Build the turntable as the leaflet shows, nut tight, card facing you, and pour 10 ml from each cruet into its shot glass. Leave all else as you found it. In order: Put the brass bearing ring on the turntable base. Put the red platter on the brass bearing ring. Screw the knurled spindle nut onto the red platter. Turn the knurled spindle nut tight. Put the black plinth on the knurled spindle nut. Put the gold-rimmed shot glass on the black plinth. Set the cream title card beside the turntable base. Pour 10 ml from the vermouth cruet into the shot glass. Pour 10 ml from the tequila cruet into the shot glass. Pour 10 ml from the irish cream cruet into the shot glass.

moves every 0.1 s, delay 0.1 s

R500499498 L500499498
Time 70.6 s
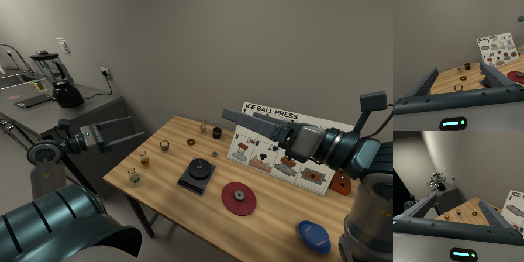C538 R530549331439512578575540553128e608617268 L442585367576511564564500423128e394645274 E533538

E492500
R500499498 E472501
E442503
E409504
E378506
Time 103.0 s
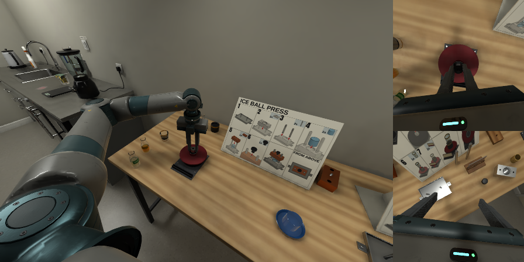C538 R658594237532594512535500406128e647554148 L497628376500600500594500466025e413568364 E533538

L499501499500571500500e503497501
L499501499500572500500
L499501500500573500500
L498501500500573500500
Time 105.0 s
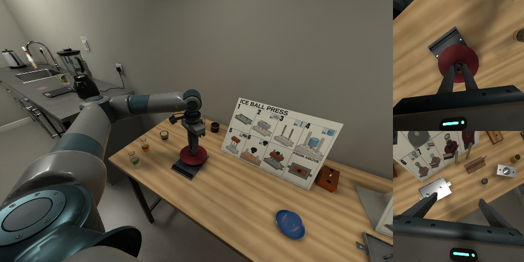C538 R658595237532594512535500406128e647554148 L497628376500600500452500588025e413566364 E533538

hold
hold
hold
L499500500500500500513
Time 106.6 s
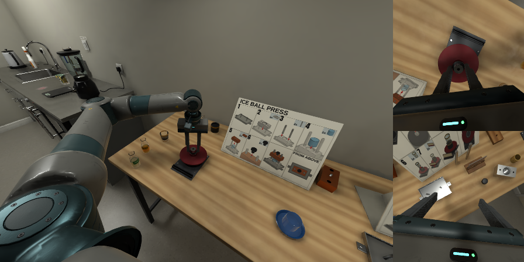C538 R658595237532594512535500406128e647554148 L497628376499600500401499484038e413567364 E533538

L499500499500424500500
L499499499500425500500
L499499499500425499500
L499499499500425499500e501500500
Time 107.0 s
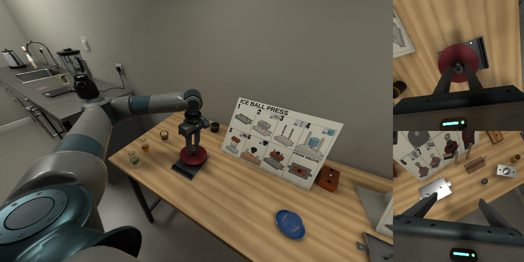C538 R658595237532594512535500406128e647554148 L497628376499600500447499415038e414568364 E533538

L499500500500424500500
L499499500500424500500
L499499500500424500500
L499499499500425500500
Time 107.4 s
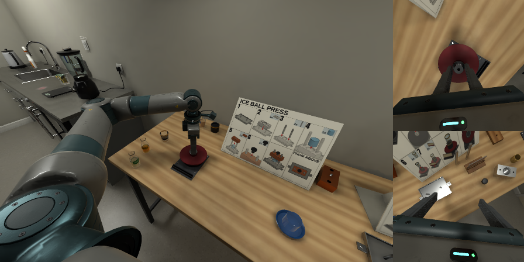C538 R658595237532594512535500406128e647554148 L497628376500600499518499402038e413567364 E533538

L499500499500425500500
L499499499501425500500e500501500
L500499500501425500500
L500499500501424500500
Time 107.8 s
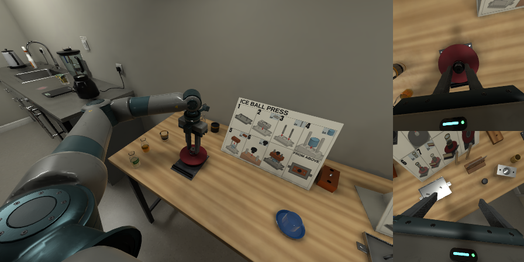C538 R658595237532594512535500406128e647554148 L497628376500600499586500448038e413569363 E533538

L500499499500424500500
L499500499500424499500
L499500499500425499500e501501500
L499499500500425500500
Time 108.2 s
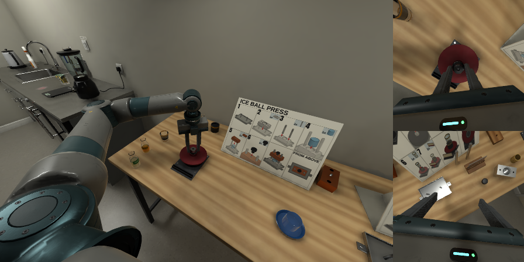C538 R658595237532594512535500406128e647554148 L497629376501600500592499540038e413570363 E533538

L499499500500425500500
L499499500500437500500
L499500499500459500500
L499499499500481500462
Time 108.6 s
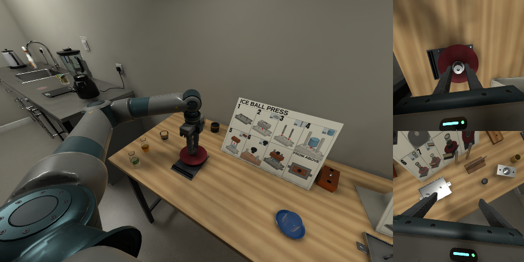C538 R658595237532594512535500406128e647554148 L497628376500600500546499589038e413570363 E533538

hold
hold
hold
L499499500500513500500
L499499500500535500500
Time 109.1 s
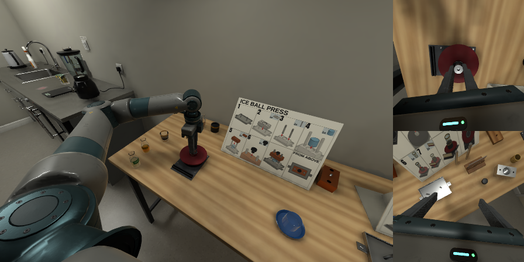C538 R658595237532594512535500406128e647554148 L497628376500600500537500593025e413570363 E533538

L499499500500556500500
L499499500500569500500e501495501
L499499500500574500500
L499499500500575500500
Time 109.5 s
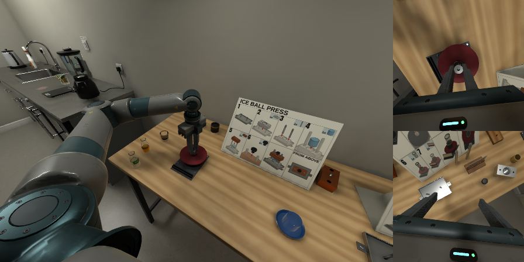C538 R658595237532594512535500406128e647554148 L497629376500600500583500556025e413569363 E533538

L499499500500576500500
L499499500500576500500
L499499500500576500500
L499499500500575500500e501496501
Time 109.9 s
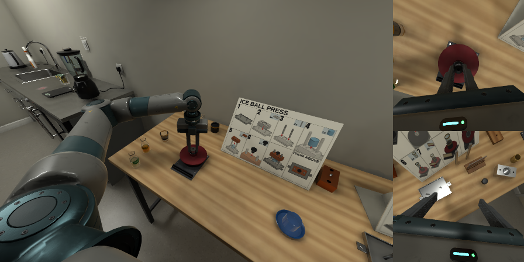C538 R658595237532594512535500406128e647554148 L497629376500600499599500485025e413569364 E533538

L499499500500575500500
L499500500500575500500
L499500500500576500500
L499500500500576500500
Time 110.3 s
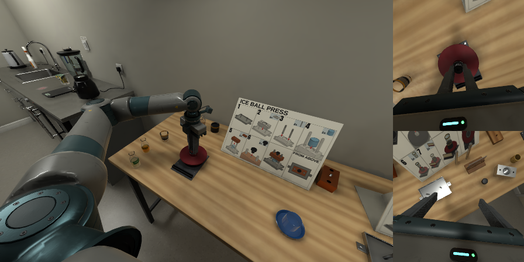C538 R658595237532594512535500406128e647554148 L497629376500600499546499411025e413568364 E533538

L499500500500576500500
L499500500500576500500e501496501
L499500500500576500500
L499500500500575500500
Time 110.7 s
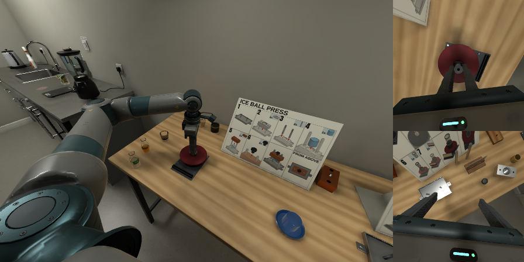C538 R658595237532594512535500406128e647554148 L497629376500600499463499407025e413567364 E533538

L499500500500575500500
L499500500500575500500
L499500500500576500500
L499500500500576500500e501495501
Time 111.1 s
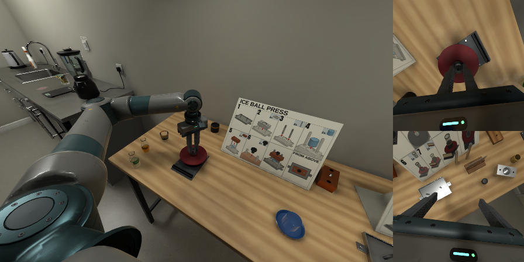C538 R658595237532594512535500406128e647554148 L497629376499600500406499465025e413567364 E533538

L499500500500576500500
L499500500500576500500
L499500500500575500500
L499500500500575500500
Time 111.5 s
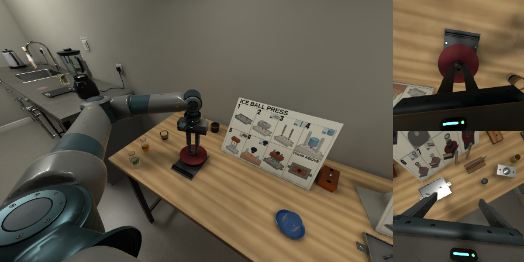C538 R658595237532594512535500406128e647554148 L497629376500600500408500538025e413566364 E533538

L499500500501563500500
L499500500501541500500
hold
L499499500500506500500
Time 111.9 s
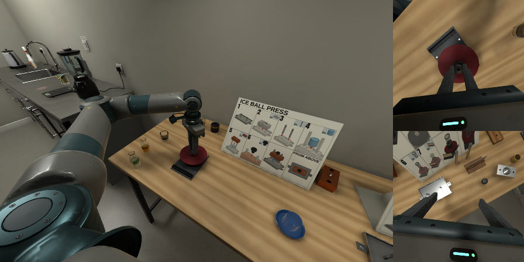C538 R658595237532594512535500406128e647554148 L497629376500600500459500591025e413566364 E533538

hold
hold
L499499500500500500513
hold
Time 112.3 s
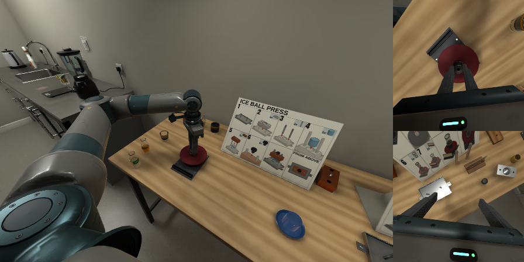C538 R658595237532594512535500406128e647554148 L497629376500600500461500592034e413566364 E533538

hold
hold
L499500499501496500500
L499500499501476500500
L499500499500454500500
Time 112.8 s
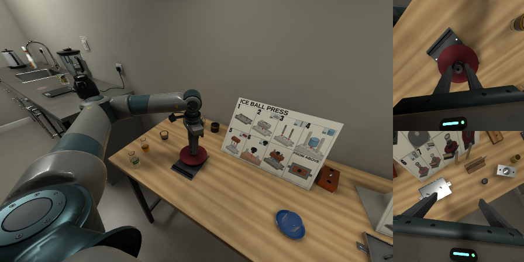C538 R658595237532594512535500406128e647554148 L497629376500600500460500592038e413566364 E533538

L499499499500436500500e502500501
L499499500500428499500
L499499500500425499500
L499499499500424499500
